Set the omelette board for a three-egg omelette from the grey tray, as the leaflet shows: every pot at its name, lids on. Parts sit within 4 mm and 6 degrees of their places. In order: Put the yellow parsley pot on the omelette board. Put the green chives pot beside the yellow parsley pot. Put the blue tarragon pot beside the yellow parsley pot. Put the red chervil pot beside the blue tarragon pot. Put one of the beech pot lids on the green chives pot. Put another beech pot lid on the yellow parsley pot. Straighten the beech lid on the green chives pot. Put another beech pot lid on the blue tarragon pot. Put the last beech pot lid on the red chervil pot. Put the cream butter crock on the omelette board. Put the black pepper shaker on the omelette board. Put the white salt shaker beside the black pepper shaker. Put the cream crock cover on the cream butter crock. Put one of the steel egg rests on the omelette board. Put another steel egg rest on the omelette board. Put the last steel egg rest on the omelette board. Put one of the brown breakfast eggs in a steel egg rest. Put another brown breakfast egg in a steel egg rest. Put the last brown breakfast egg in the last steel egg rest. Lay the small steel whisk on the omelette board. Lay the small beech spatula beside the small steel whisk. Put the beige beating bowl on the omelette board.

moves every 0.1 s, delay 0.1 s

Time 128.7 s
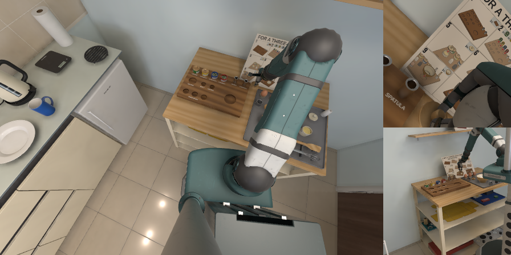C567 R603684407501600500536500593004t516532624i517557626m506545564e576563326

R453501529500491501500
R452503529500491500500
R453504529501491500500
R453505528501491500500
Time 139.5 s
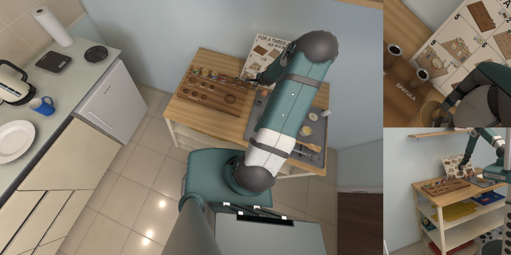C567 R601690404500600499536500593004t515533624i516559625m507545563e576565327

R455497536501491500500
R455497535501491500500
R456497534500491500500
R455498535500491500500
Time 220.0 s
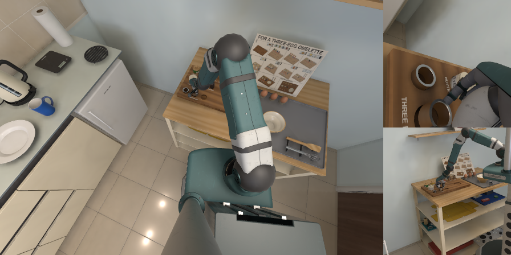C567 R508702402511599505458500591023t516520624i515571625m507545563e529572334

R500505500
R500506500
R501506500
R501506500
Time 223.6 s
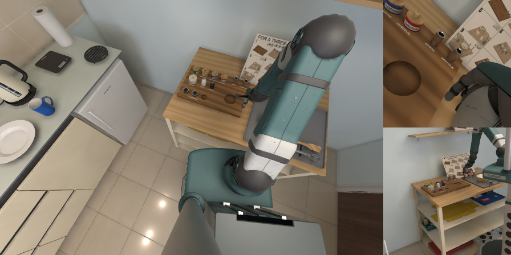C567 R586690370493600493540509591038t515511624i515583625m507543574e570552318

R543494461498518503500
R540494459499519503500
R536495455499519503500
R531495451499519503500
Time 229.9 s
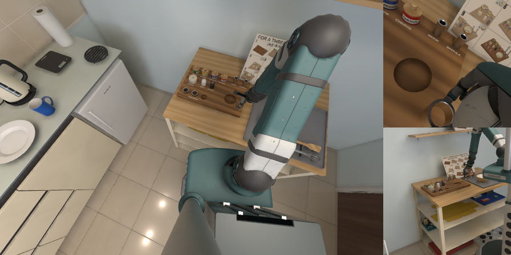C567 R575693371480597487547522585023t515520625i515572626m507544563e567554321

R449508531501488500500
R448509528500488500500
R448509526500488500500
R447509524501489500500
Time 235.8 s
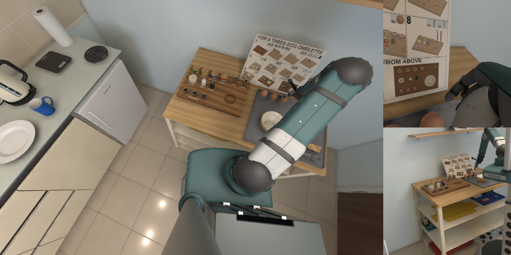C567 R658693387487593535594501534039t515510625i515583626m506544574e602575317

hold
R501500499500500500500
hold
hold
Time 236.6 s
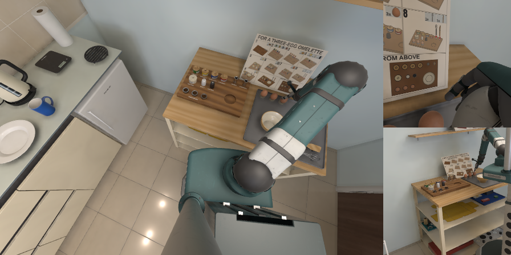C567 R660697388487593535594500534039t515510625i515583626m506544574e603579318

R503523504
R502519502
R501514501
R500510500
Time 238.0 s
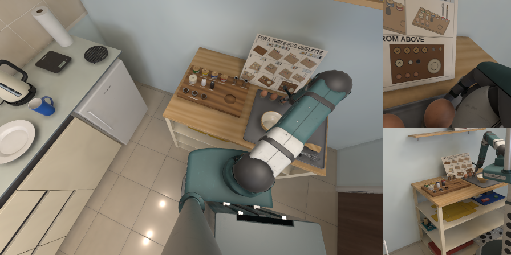C567 R661708389487593535594500534031t515515625i515577626m506544574e606589320

Rt500504500i500494500
Rt500505500i500493500
Rt500500499i500493500
Rt500502499i500497499
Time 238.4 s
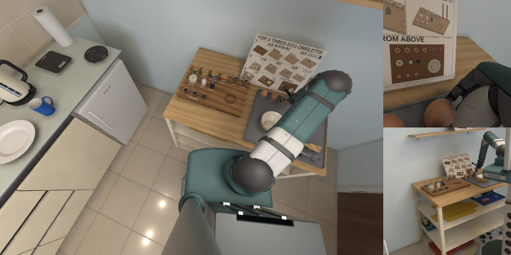C567 R661708389487593535594500534025t515518625i515571626m507544574e606589320

Rt500506499i501494498m500500499
Rt500511499i501491498m500500497
Rt500513498i501489497
R500500500t501512498m500500497
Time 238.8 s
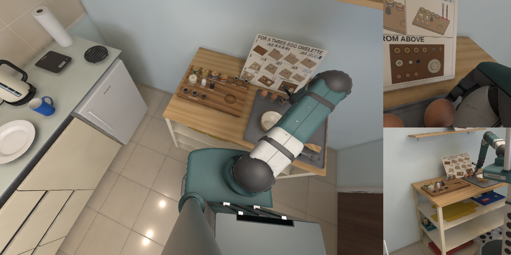C567 R661708389487593535594500534023t515518624i515569625m507544572e606589320

Rm500500497
Rm500500497
Ri502489498m500500497
R500499500
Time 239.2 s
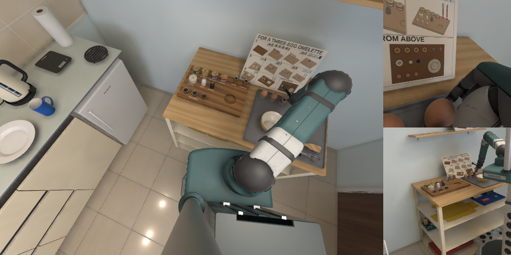C567 R661708389487593535594500534023t515519624i515569625m507544568e606589320

R500493500m500500497
R500485500
R497474500m500500497
R491466501500499500500
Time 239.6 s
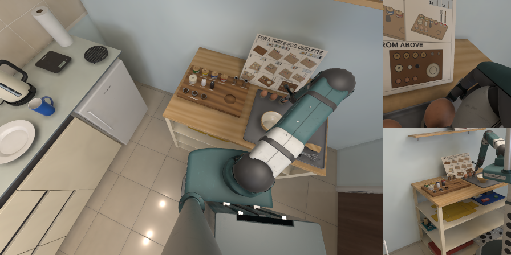C567 R661704389487593535594500534023t515519624i515569625m507544565e605587320

R477466503499496500500
R463472505499494500500m500501499
R453484506500493500500
R448495507500493501500
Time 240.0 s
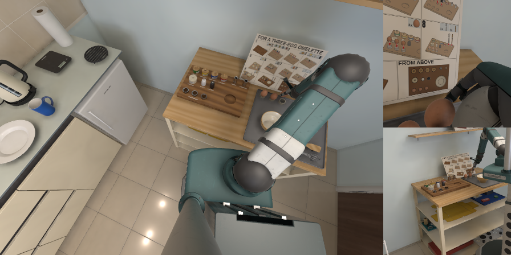C567 R650690390486593534592499539023t515519624i515569625m507545563e599574318

R446500508500492501500
R445500509500491500500
R445500508500491500500
R445500508500491501500
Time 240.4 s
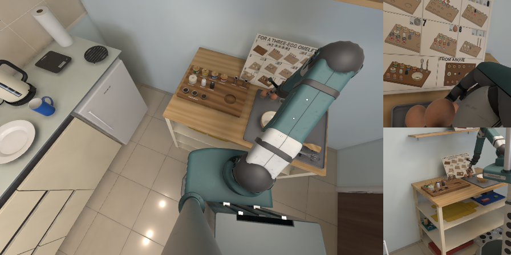C567 R630690392482593533587500549023t515519624i515569625m507545563e590567321

R445501508499490501500
R445501508500490500500
R445500508500490500500
R445500508500490501500
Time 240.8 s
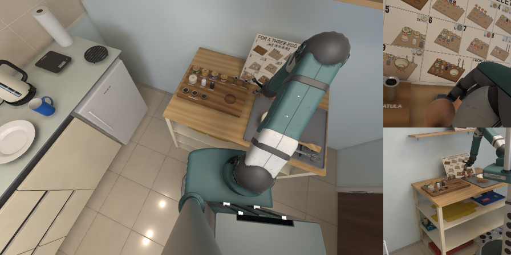C567 R605690395477593530579499562023t515519624i515569625m507545563e581564324

R445500508500490501500
R445500508500489500500
R445500508500489500500
R445501508500489501500
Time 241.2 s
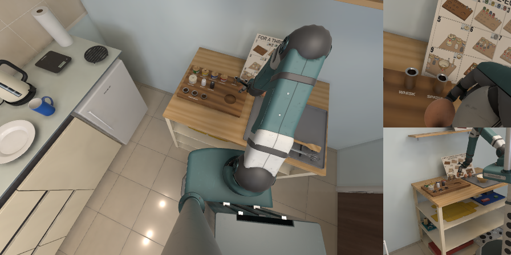C567 R582690398473593525568500573023t515519624i515569625m507545563e570562327

R445500508500489501500
R444500508500489500500t502511498
R444500507500489500500
R445500507500489500500
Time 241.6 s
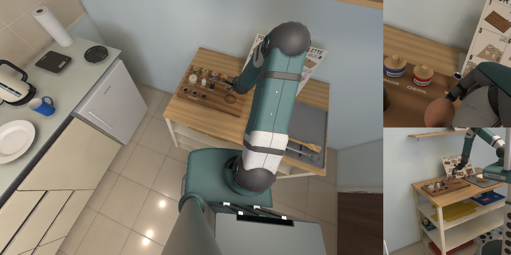C567 R559691401469593520555500583023t515519624i515570625m507545563e559562329

R445500508500489501500
R445500508500489501500
R444500507500489500500
R445500506500489500500
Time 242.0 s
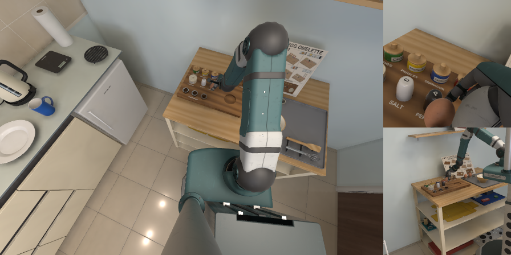C567 R536691404466593515541500591023t516519624i515570625m507545563e548563331

R445500506500490501500
R445500507500490501500
R445501507501490501500
R447502506500491500500
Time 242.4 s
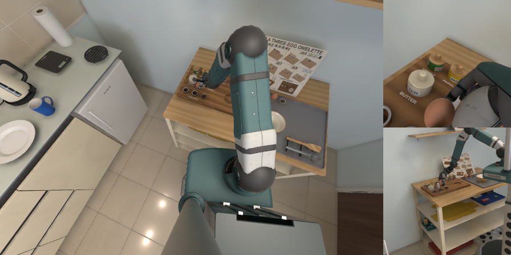C567 R513691407464593510526500596023t516519624i515570625m507545563e537566332

R452507505500492500500
R461510504500493500500
R475513503
R488512501501498501500
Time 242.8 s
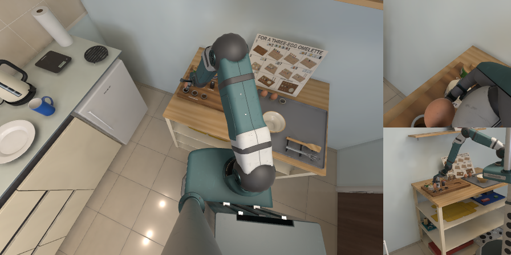C567 R495695409464593505515500599023t516519624i515570625m507545563e527571333

R496508500
hold
hold
hold
hold
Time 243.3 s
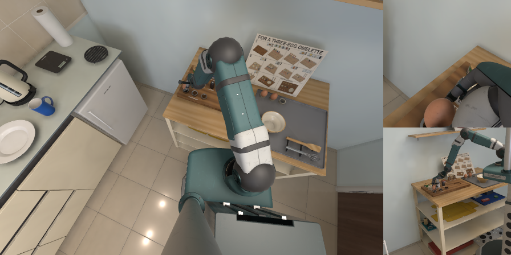C567 R493698409463593506515500599023t516519624i515570625m507545563e525575334

R499502500500499499500
R499504499500498498500
R499505499
R500505500500499499500
R500506500
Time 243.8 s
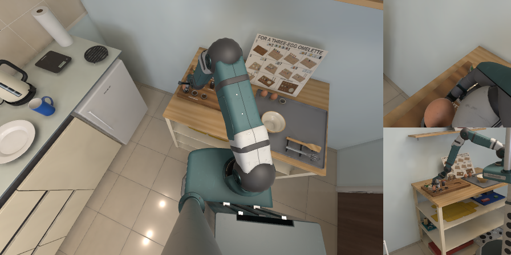C567 R493699409464593505513499599023t516519624i515570625m507545563e525576334

R500506500
R500505500
R500505500
hold
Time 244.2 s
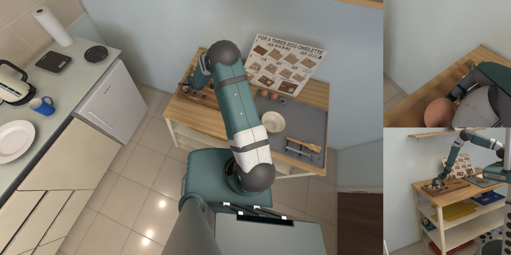C567 R493702409465594505512499599023t516519624i515570625m507545563e525578335

hold
hold
Rt500506500i500494499
Rt500499500i500499500
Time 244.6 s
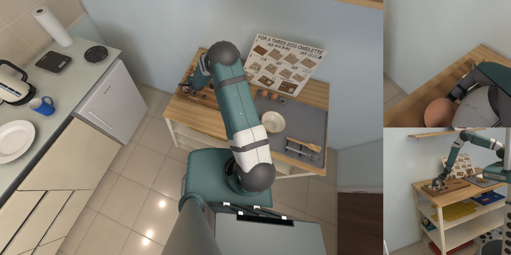C567 R493702409465593505512499599023t516519624i515570625m507545563e525578335

Rt500498500i500502500
Rt500496500i500504500
Rt500492500i500511500m500499503
Rt500494500m500499506
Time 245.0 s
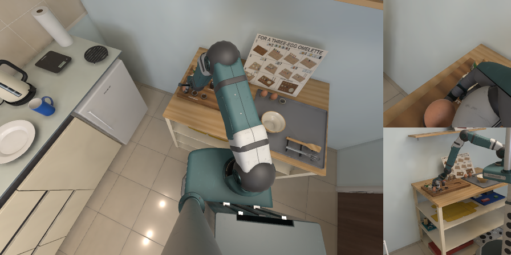C567 R493702409465593505512499599027t516517624i515571626m507545563e525578335

Rt500498500m500500506
Rt500501500i500502500m500500506
Rm500500505
hold
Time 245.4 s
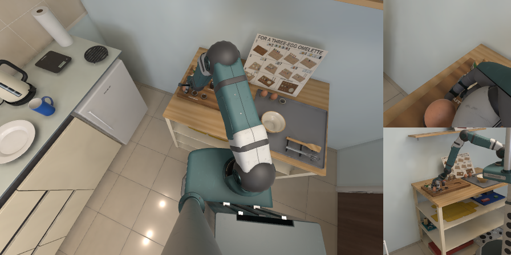C567 R493702409465594505512499599036t516511624i515581626m507544570e525578335

Rm500500502
hold
hold
R500493500
R500485499
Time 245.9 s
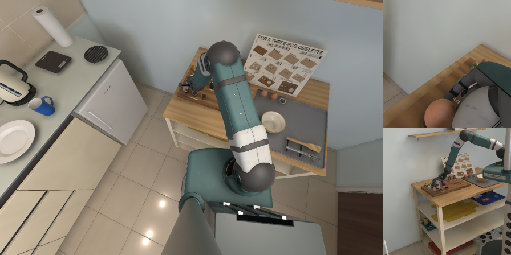C567 R493702409465594505512499599036t516512624i515581626m507544574e525578335

R500475496
R500470492500501501500
R500475490
R500484490499501501500
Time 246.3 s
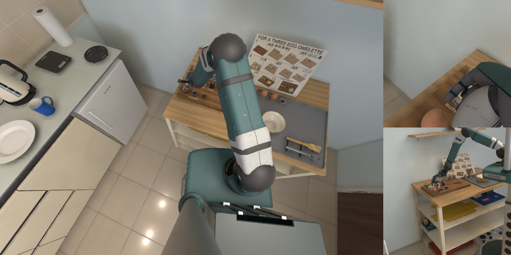C567 R493693407464593505513499599036t516512624i515581626m507544574e526570332

R500492494499501501500
hold
hold
hold
R499505502
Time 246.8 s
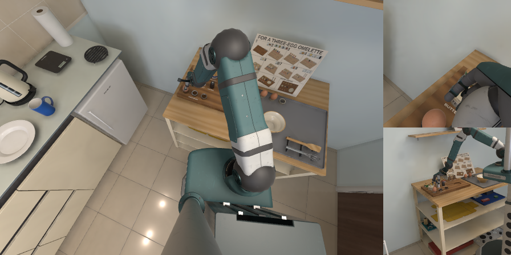C567 R493689404463593505514500599036t516512624i515581626m507544574e526566329

R499510505
R500517509
R500522510
R500523507
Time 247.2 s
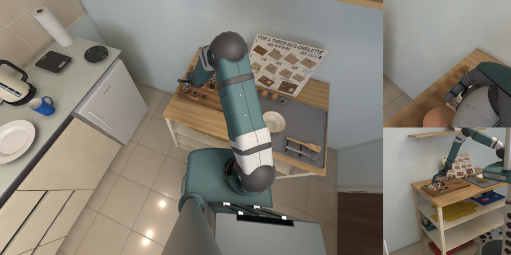C567 R492692406463593505514500599036t516512624i515581626m507544574e526570331

R500520504
R500514502
R501510500
hold
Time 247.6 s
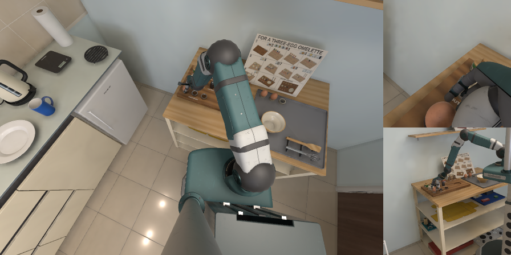C567 R492701408463593505514501599036t516512624i515581626m507544574e525577335

hold
R500500500
hold
Rt499505500i500495500
hold
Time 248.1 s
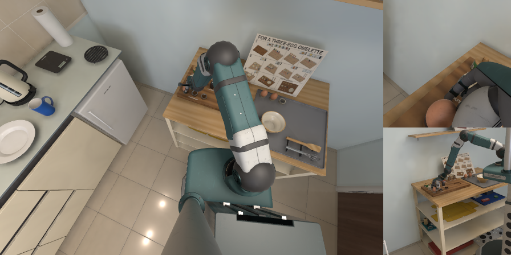C567 R492702409463593505514500599035t516512624i515581626m507544574e525578335

Rt500505500i500495500
Rt500504500i500494500
Rt500504500i500494500
Rt500504500i500494500
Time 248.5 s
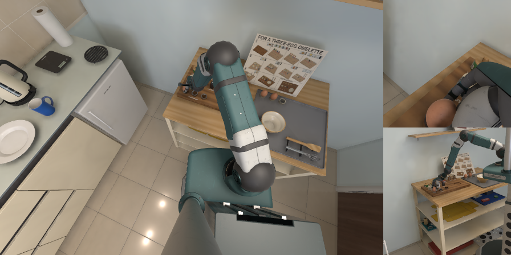C567 R492703409463593505514500599026t515518624i515574626m507544574e524578335

Rt500501500i500498500
Rt500503499i500495499
Rt501507499i501491498m500500498
Rt501511498i502488497m500500497
Rm500500497
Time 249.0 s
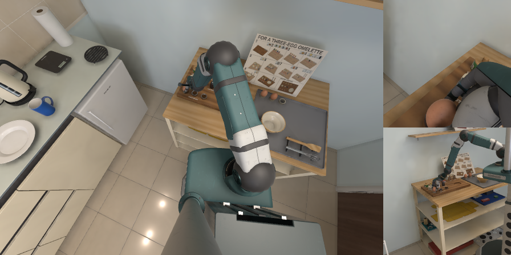C567 R492703409463593505514500599024t515519624i515571626m507544574e524578335

Rt501512498m500500497
Rm500500497
Rm500500497
hold
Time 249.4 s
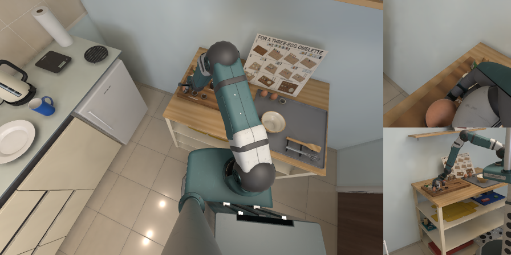C567 R492703408463593505514500599023t515519624i516570625m507544569e524578335

R501499500m500500497
R500495500500500500500
R500489500m500500497
R501483500
R501481500
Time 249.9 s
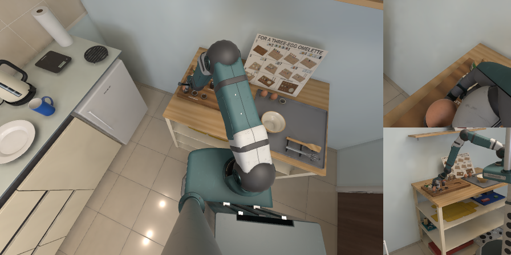C567 R492701408463593505514500599023t515519624i516570625m507544565e525577335

R502492499m500501498
R502503500
R501506500500501500500
hold
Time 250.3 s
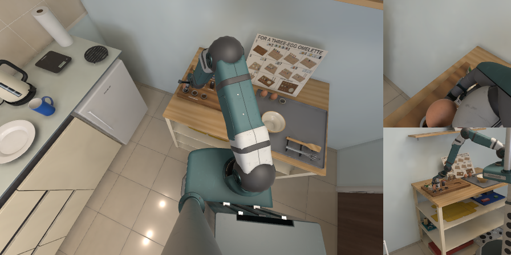C567 R493697408464593505514500599023t515519624i516570625m507545563e525574334

hold
R500500500500500500500
hold
R499500500500498498500
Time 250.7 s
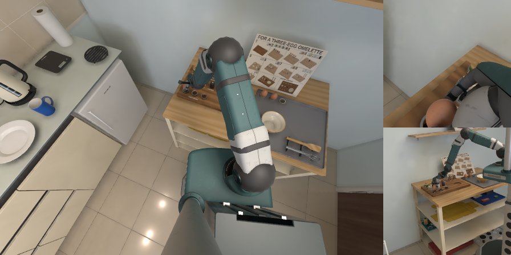C567 R493698408463593505515500599023t515519624i516570625m507545562e525574334

R499499500500496496500
R498499501500494494500
R497499501500492493500
R497499501500493494500
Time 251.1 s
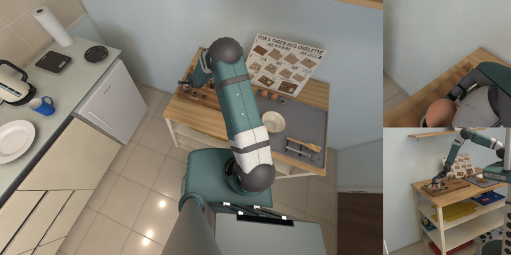C567 R493698409468595503509500600023t515519624i516570625m507545562e525574334

R498499500499495496500
hold
hold
hold
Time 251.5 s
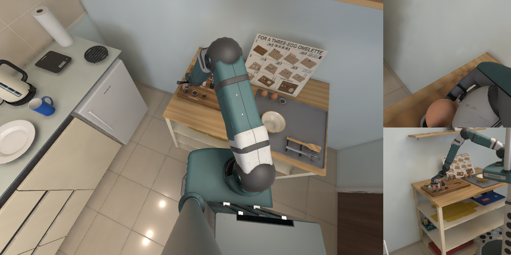C567 R492698409474596500501500600023t515519624i516570625m507545562e525574334

R500501500
R500503500
R500505501
R501506501
R501506500
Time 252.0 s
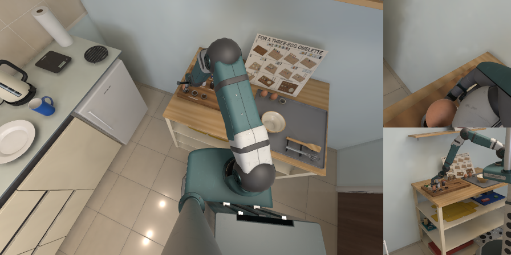C567 R492699409474596500501500600023t515519624i516570625m507545562e524575334

R500506499
R500505500
R500505500t502512498i500490498
R501505500
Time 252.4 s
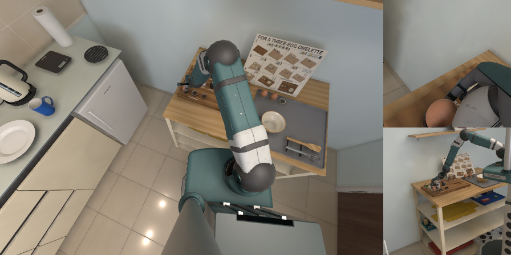C567 R492701409474596500501500600023t515519624i516570625m507545562e524577335

hold
R500501500
hold
hold
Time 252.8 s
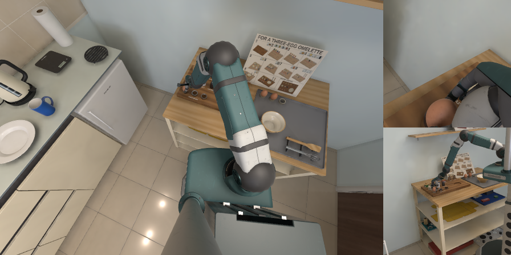C567 R492703409474596500501500600023t516520624i514570625m507545562e524578335

Rt500508499i501492499
Rt500503500i500497500
Rt500499500i500501500
Rt500497500i500503500
Rt500495500i500505500
Rt500492500i501510500m500499505
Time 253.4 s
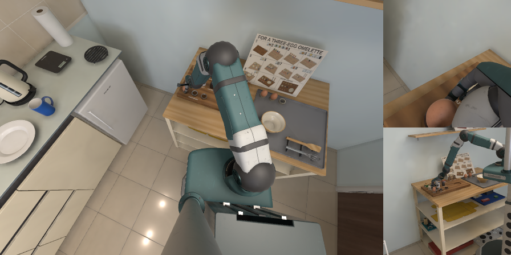C567 R492703409474596500501500600026t516518624i514572625m507545562e524578335

Rt500496500i501508500m500498507
Rt499499500m500499508
Ri500501500m499500506
Rm499500505
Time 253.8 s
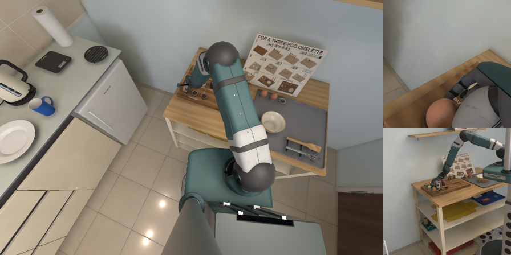C567 R492703409474596500501500600035t515512624i515581625m507543570e524579335

hold
hold
R501493500
R502485500
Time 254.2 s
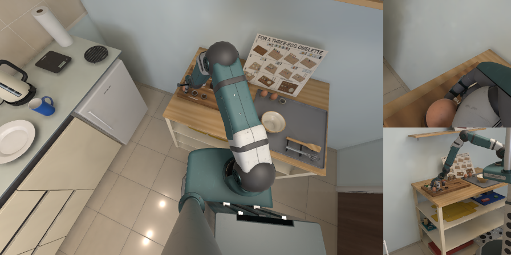C567 R492703409474596500501500600035t515513624i515581625m506543574e524578335

R510478498500502500500
R520475497500504500500
R535482496500507501500
R547492495500509501500
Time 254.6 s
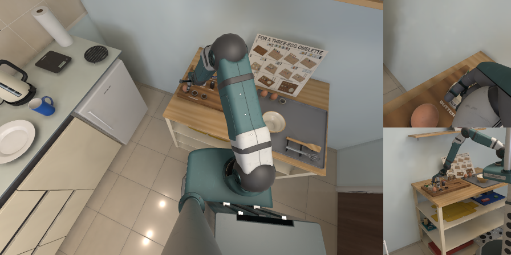C567 R496695408473596501504500600035t515513624i515581625m506543574e527571333

R553498494500510501500
R554499494500511501500
R555498494500512501500
R556498494500512501500
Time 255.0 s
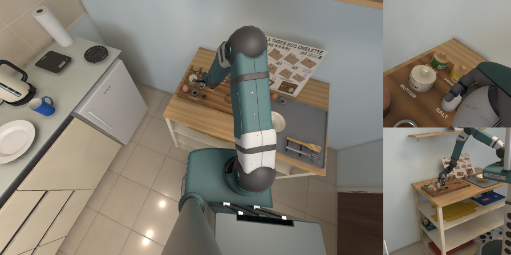C567 R520692406472596506521500598035t515513624i515581625m506543574e537566332

R556498494500512501500
R556499494500512501500
R556498494500512500500
R556498494500512500500
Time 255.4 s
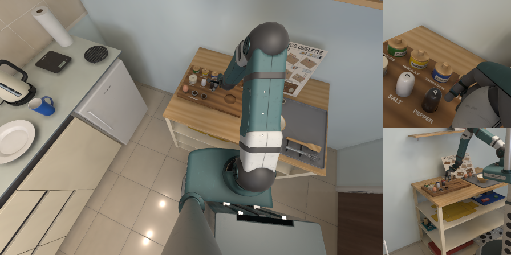C567 R540692404472595511536500593035t515513624i515581625m506543574e548563331

R556498494501512501500
R555498493501512501500
R555498493501512500500
R556499493500512500500
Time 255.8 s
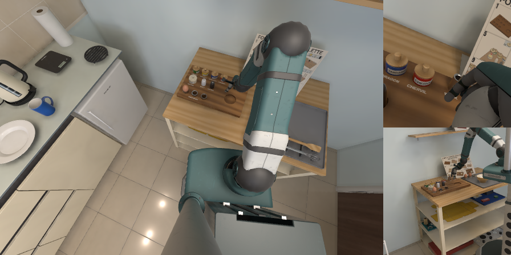C567 R563691402473595517552500585035t515513624i515581625m506543574e559562329

R556499493500512501500
R556498493501512501500
R556498493501512500500
R556498493501512500500
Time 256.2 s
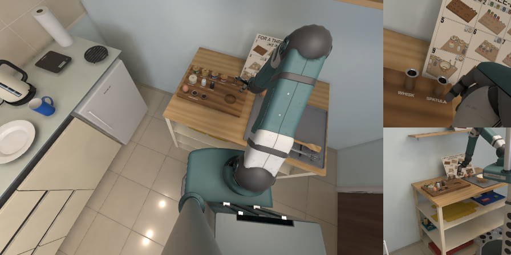C567 R588690399475594523568500573035t515513624i515581625m506543574e570562327

R556498493501511500500
R555498493501511500500
R555498493501511501500
R555498492501511501500
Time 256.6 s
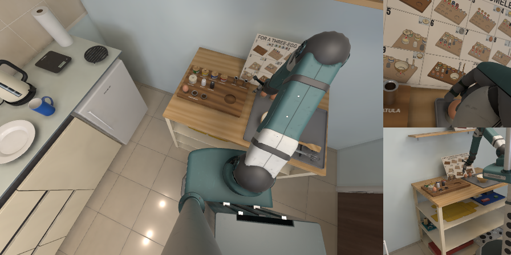C567 R612689397479594528580500560035t515513624i515581625m506543574e581564324

R555499492501510500500
R555500492501510500500
R549505493501509500500
R540510494501507500500
